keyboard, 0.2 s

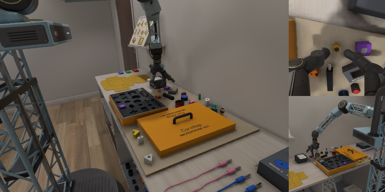R 78 421 1202, 1 100 2, 86 -2 50, 31, tips 0 -28 176, 30 125 156, 0 26 178, -30 123 159. Base. Camera 1242, -3 39 92, 100 9 0

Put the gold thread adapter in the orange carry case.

> f2
